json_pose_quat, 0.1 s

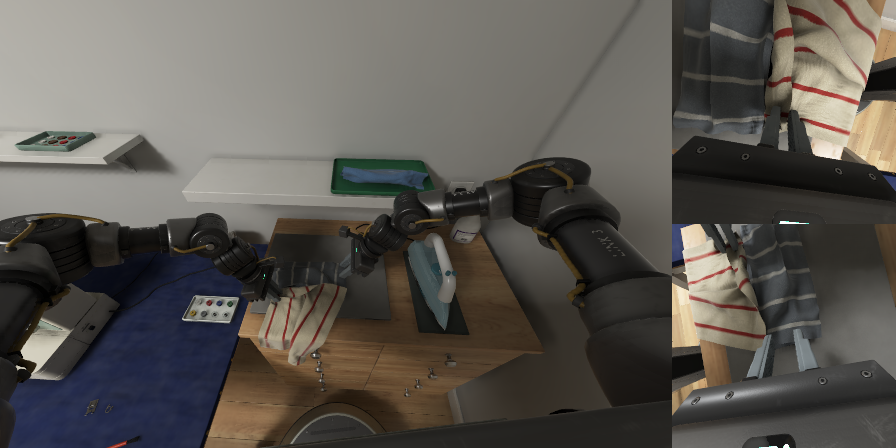R 516 -66 938, 10 49 -86, 99 -15 3, 28. L 474 144 888, -4 -34 -94, -99 15 -2, 12. Base. Head -5 45. Camera 130 -7 1526, 70 -6 -71, -9 -100 0
{"right": {"position": [0.516, -0.066, 0.938], "rotation": [0.158, -0.728, -0.634, -0.208], "gripper": 0.028}, "left": {"position": [0.474, 0.144, 0.888], "rotation": [0.128, 0.640, -0.748, 0.120], "gripper": 0.012}, "base": [0.000, 0.000, 0.000], "head": [-0.087, 0.787]}

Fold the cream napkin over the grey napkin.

{"right": {"position": [0.517, -0.066, 0.937]}, "left": {"position": [0.476, 0.144, 0.886], "rotation": [0.126, 0.641, -0.748, 0.118]}}
